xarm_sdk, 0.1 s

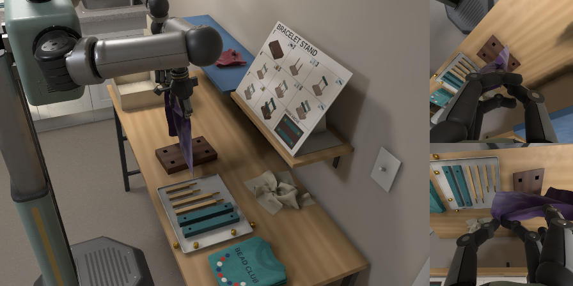R 444 -95 329, 11 -2 -99, -2 100 -2, 1, tips 0 -12 145, 23 77 145, 0 6 145, -23 77 145. L 444 103 331, 5 -5 -100, 70 72 0, 1, tips 0 9 144, 23 18 115, 0 -9 146, -23 18 115. Base. Camera 52 -1204 1113, 33 72 -61, 92 -39 3
right.set_servo_cartesian([444.3, -94.8, 328.5, -178.9, 6.6, -178.8])
right.set_gripper_position(4)
right.move_thumb(0.0, -11.9, 144.7)
right.move_index(23.0, 77.4, 145.2)
right.move_middle(0.0, 6.4, 145.5)
right.move_ring(-23.0, 77.3, 144.9)
left.set_servo_cartesian([444.4, 102.8, 330.8, 180.0, 4.4, 135.7])
left.set_gripper_position(5)
left.move_thumb(0.0, 8.9, 144.3)
left.move_index(23.0, 18.5, 115.4)
left.move_middle(0.0, -9.5, 146.3)
left.move_ring(-23.0, 18.5, 115.3)
base.move(0.0, 0.0, 0.0)

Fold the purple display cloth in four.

right.set_servo_cartesian([444.5, -94.9, 328.5, -178.9, 6.6, -178.8])
right.set_gripper_position(0)
right.move_thumb(0.0, -4.7, 141.5)
right.move_index(23.0, 77.3, 145.2)
right.move_middle(0.0, -2.6, 141.5)
right.move_ring(-23.0, 77.4, 144.9)
left.set_servo_cartesian([444.5, 102.8, 330.8, 180.0, 4.4, 135.7])
left.set_gripper_position(0)
left.move_thumb(0.0, 6.4, 143.4)
left.move_index(23.0, 18.6, 115.4)
left.move_middle(0.0, -3.0, 143.3)
left.move_ring(-23.0, 18.6, 115.3)
base.move(-0.1, 0.0, 0.0)
